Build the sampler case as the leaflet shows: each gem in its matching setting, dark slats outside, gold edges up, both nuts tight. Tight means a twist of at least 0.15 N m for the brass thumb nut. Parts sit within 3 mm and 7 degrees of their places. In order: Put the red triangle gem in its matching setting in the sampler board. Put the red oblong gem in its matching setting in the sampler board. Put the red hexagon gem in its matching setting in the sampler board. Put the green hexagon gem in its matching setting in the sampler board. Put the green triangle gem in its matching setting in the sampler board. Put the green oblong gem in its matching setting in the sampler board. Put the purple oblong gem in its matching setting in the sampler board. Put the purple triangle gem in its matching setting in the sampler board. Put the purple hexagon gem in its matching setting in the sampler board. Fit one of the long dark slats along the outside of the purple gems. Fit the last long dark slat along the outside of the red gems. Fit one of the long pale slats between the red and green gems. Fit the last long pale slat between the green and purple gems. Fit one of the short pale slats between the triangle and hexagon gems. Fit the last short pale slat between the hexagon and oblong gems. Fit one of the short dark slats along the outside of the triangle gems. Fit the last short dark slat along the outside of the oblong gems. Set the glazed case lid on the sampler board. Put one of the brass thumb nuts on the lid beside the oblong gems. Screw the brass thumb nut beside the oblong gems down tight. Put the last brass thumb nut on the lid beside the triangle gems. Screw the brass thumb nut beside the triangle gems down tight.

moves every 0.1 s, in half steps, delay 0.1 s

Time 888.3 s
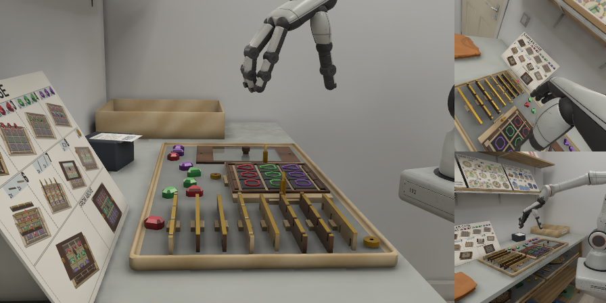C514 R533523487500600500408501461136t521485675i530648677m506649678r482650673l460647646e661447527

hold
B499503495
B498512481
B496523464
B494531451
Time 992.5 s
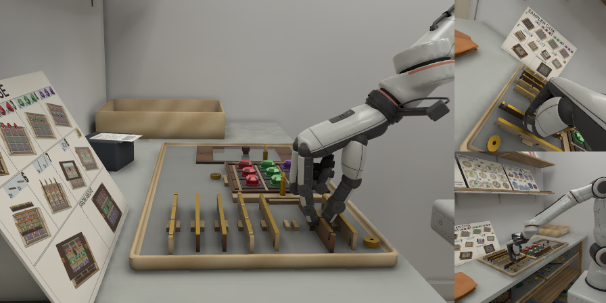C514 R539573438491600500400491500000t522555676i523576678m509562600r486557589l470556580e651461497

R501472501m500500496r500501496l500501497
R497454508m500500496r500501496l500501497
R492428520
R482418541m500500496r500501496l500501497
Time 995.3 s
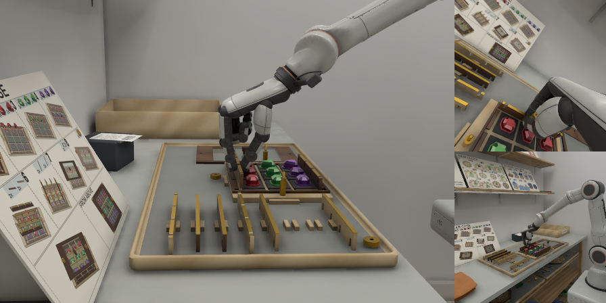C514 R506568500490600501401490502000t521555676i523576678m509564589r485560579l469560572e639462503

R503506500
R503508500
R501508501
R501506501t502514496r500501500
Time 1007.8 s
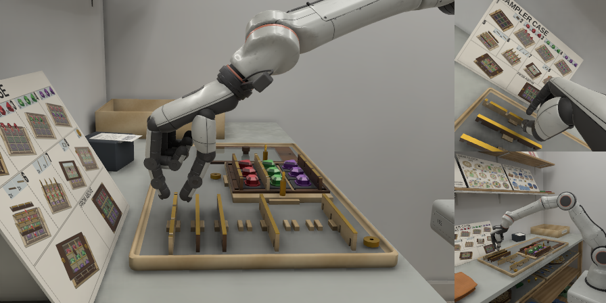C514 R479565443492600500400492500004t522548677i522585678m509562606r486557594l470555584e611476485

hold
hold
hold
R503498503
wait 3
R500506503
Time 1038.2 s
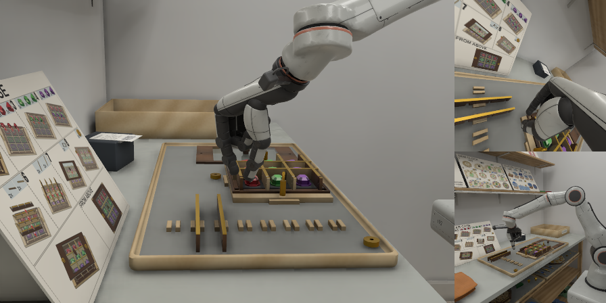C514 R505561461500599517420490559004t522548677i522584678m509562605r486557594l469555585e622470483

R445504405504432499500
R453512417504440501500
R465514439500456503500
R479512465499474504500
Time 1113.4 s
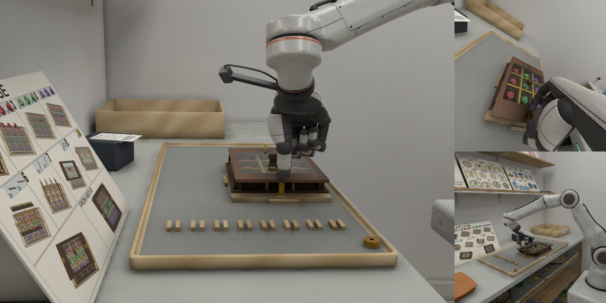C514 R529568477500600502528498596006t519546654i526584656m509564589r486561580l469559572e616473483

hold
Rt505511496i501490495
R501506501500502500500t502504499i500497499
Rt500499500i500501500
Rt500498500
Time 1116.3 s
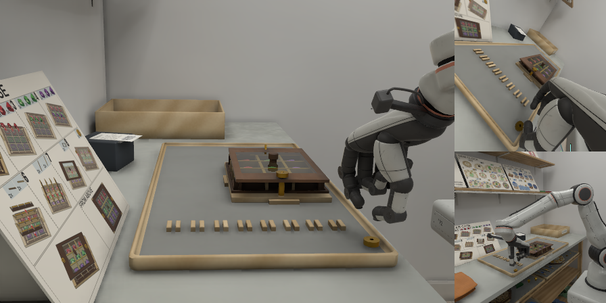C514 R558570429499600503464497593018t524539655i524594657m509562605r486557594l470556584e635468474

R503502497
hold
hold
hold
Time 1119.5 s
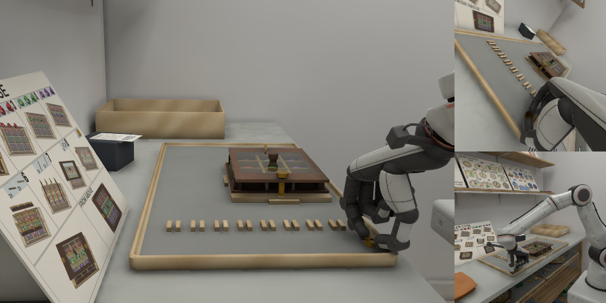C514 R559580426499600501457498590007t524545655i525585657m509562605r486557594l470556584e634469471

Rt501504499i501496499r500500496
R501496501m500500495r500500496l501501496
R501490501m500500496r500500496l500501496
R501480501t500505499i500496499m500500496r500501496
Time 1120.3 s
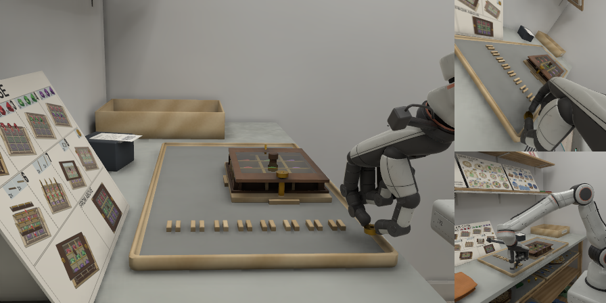C514 R558572427499600501456498590006t524546655i525584657m509562594r486558584l470558576e636467475

R472440591500454500500i501494498m500501497r500502497l500501498
R465464609501444501500
R463486616501442501500
R463496619500440503500m500501499r499502499l500501499
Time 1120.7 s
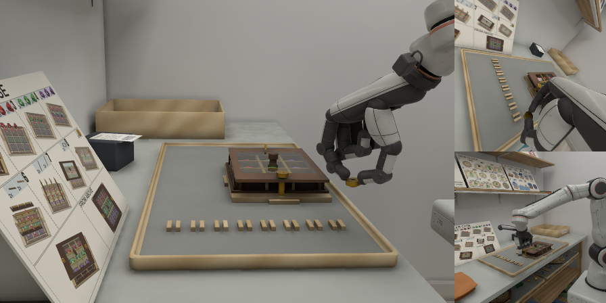C514 R552559445500600501429499571006t524546655i525583658m509563590r486559581l469559573e649461494

R465498615500442503500
R470498598501452504500
R476498581501460504500
R479498575501462504500
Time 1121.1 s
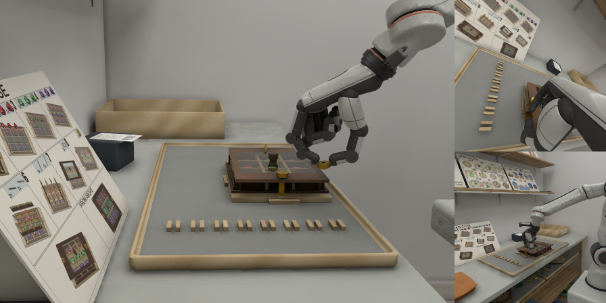C514 R545559469500600500406500534006t524546655i525583658m509564589r485561580l468560572e665461506

R480498568501468504500
R482498555500474503500
R483498551500476503500
R485498550500478503500
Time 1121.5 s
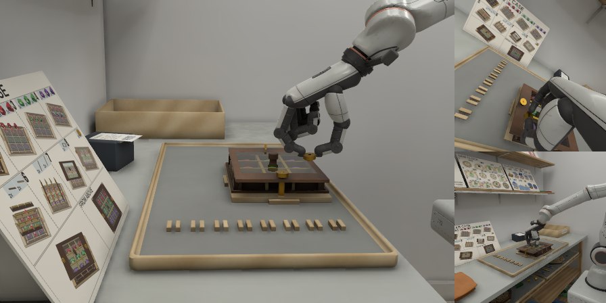C514 R540559483500600500400500509006t524546655i525583658m509564589r485561580l468560572e670461505

R486500548500478503500
R483500548500476503500
R485500550500476500500
R485498550500476500500
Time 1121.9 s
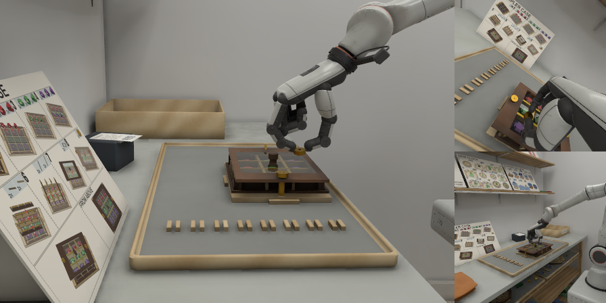C514 R537559493498600500400498491006t524546655i525583658m509564589r485561580l468560572e668461502

R485498550501476501500
R486500548501476501500
R483500554500474500500
R477498565500468500500
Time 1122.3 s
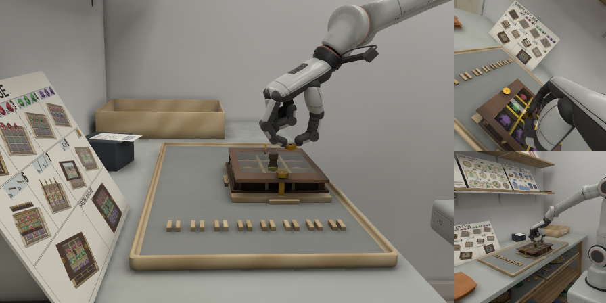C514 R533559504498600500404498472006t524546655i525583658m509564589r485561580l468560572e661460502

R476500572500462500500
R473500581500458500500
R469500596500452500500
R466504602500448500500
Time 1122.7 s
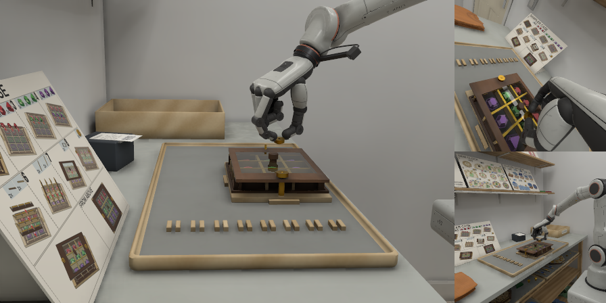C514 R528558519498600499415498447006t524546655i525583658m509564589r485561580l468560572e646461507

R473512589501454499500
R480518568501466499500
R489518537501482499500t501505498i501494496
R496516516501492499500
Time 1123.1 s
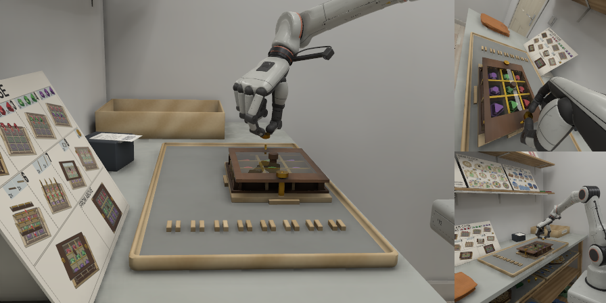C514 R522560538498600498438497422006t524546655i525583658m509564589r485561580l468560572e626468520

hold
hold
hold
hold
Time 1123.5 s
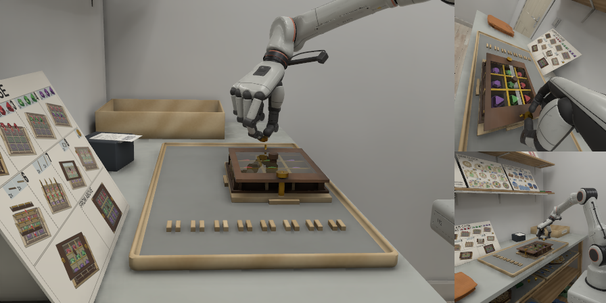C514 R521563540499600499441498419007t524545655i525583657m509564589r485561580l468560572e623469522

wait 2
R503498497
hold
R503498497
hold
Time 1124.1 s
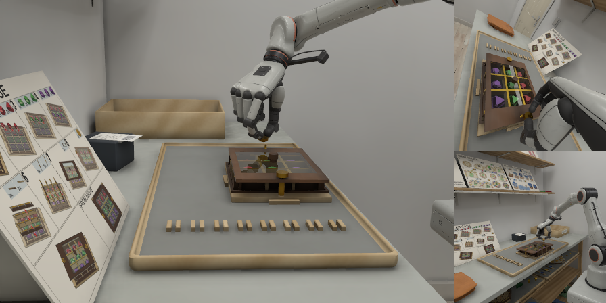C514 R521563540499600499441498420007t524545655i525583657m509564589r485561580l468560572e624469522

hold
R506500494490500490500
R508502489482500482500
R507506493487500487500
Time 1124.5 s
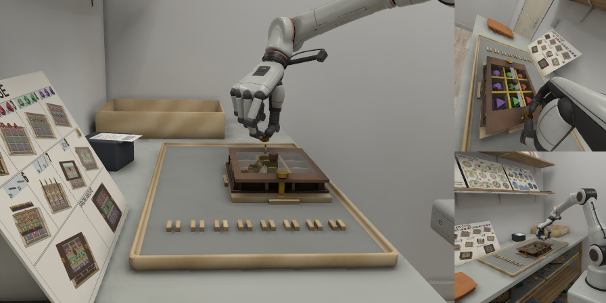C514 R522563538503600494441497420007t525545655i525583657m509564589r485561580l468560572e622470522

R503506497i501495498
R501506499499500499500
R501508499
R503508500500506500500
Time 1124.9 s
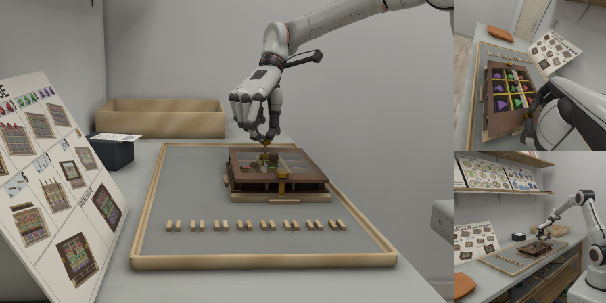C514 R522565538508599490440496420007t524545655i526583657m509564589r485561580l468560572e619472524

R503508500500514500500
R501504501500530500500
R504504501500544500500
R504502501501552501500
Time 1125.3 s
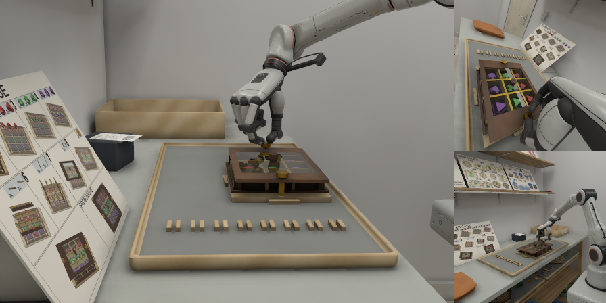C514 R522566538507599488428497431007t524545655i526582657m509564589r485561580l468560572e622471523

R504502501501554501500
R504502501501546501500
R504502501501532501500
R503502500501518501500
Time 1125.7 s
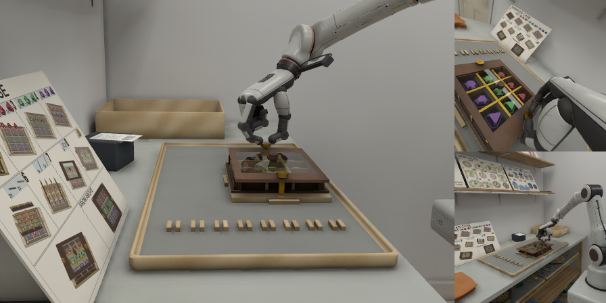C514 R523566538502599487408497461007t524545655i526583657m509564589r485561580l468560572e632465517

hold
hold
Rt501505499i500497499
Rt500502500i500499500
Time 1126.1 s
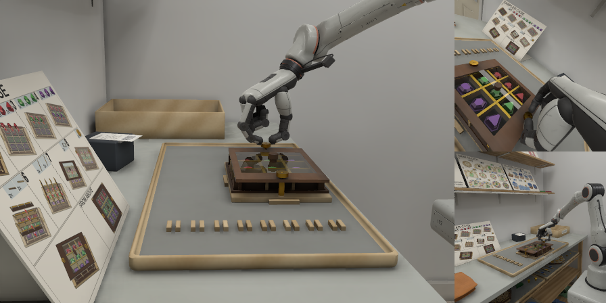C514 R523566538501599487406497466007t524545655i526583657m509564589r485561580l468560572e634464516

Rt500499500i500501500
Rt500498500
Rt500497500i500503500
Rt500497500i500503500
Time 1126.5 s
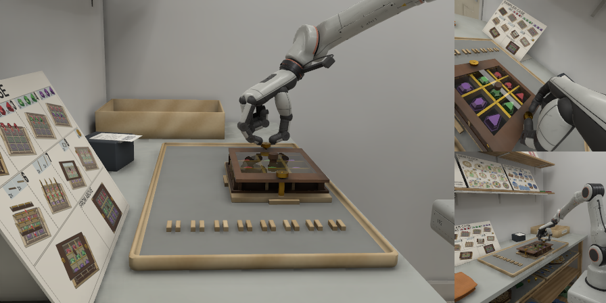C514 R523567538501599487406497465009t524544655i526583657m509564589r485561580l468560572e634464516

Rt500496500i499506500m500499502r500499502l500499502
Rt500499500i499505500m500499508r500500505l501497506
Rt500501500m500499508r500498505l501498504
Rm499500509r501496506l501498507
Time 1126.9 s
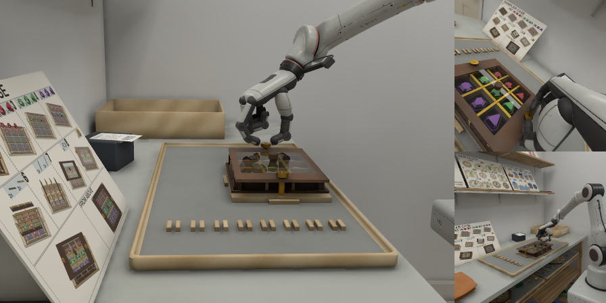C514 R523567538501599487406497465014t524541655i525590657m509562595r485560583l469558576e634464516

R503500500503500500500m499500508r501497506l500500504
R510504499514500503500m500500507r500498505l500501504
R516506501523502506500m500500503l501500502
R514504520517502506500m500500502r500500503
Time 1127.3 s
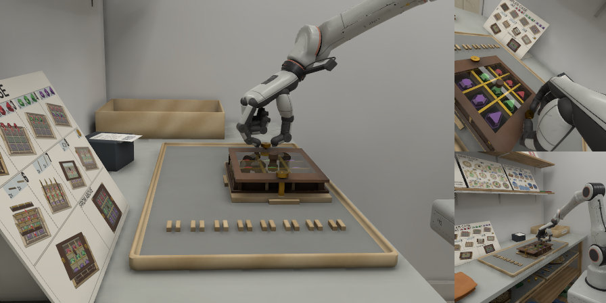C514 R524568539500600494406498465013t524542655i525591657m509562604r486556590l469558582e636464514

R506500534l501499501
R479500521r500501502l500499501
R462500493i500497499l500499501
R483500472r500501501l501499501
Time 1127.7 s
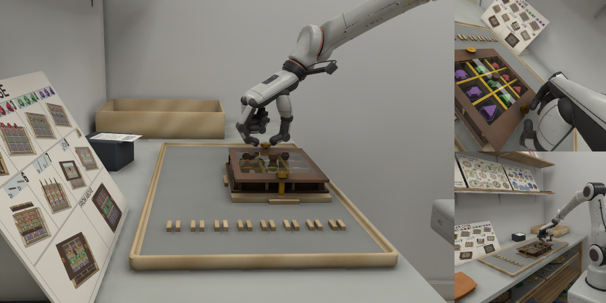C514 R521568543498600499406498466013t524542655i525591657m509562605r486557593l469556583e636464514

R516498465l501499501
R518496456l501500501
R511498452t502502499
R524498476t502504499
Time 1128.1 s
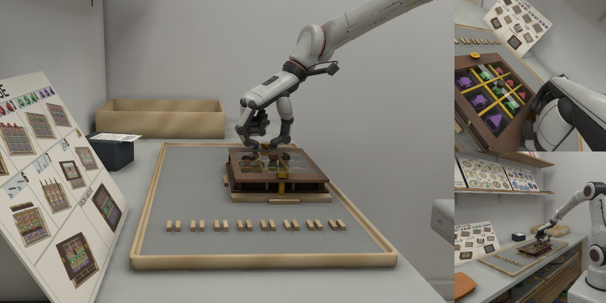C514 R522568535498600499406498466015t523540656i524591657m509562605r486557594l470555584e638463512

R541498507
R520498528t500501500
R487498535t500499500
R483502545
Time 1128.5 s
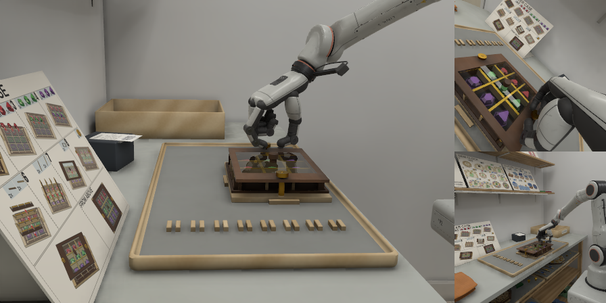C514 R526568536498600499406497466011t524544655i525591657m509562605r486557594l470556585e642462510

R493500547
R479500524
R462498493
R483498472
